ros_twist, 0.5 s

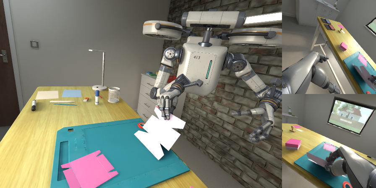R 429 -112 1022, 46 10 -88, 74 -59 32, 0, tips 16 41 124, 24 51 125, 7 51 125, -10 42 56, -22 42 51. L 373 182 1046, 19 -86 -48, -87 -38 33, 96, tips 15 12 123, 21 -106 124, 4 -106 125, -13 -107 122, -28 -104 102. Camera 976 -86 1272, -92 -26 -29, -31 94 12

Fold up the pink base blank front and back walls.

right_twist: {linear: {x: 0.001, y: 0.004, z: 0.102}, angular: {x: 0.30, y: 0.33, z: -0.18}}
right_gripper: {position: 0.000}
right_thumb: {thumb_x: 0.000, thumb_y: 0.000, thumb_z: 0.000}
right_index: {index_x: 0.000, index_y: 0.000, index_z: 0.000}
right_middle: {middle_x: 0.000, middle_y: 0.000, middle_z: 0.000}
right_ring: {ring_x: 0.000, ring_y: 0.000, ring_z: 0.000}
right_little: {little_x: 0.000, little_y: 0.000, little_z: 0.000}
left_twist: {linear: {x: 0.000, y: 0.000, z: 0.000}, angular: {x: 0.00, y: 0.00, z: 0.00}}
left_gripper: {position: 0.096}
left_thumb: {thumb_x: 0.000, thumb_y: 0.000, thumb_z: 0.000}
left_index: {index_x: 0.000, index_y: 0.000, index_z: 0.000}
left_middle: {middle_x: 0.000, middle_y: 0.000, middle_z: 0.000}
left_ring: {ring_x: 0.000, ring_y: 0.000, ring_z: 0.000}
left_little: {little_x: 0.000, little_y: 0.000, little_z: 0.000}
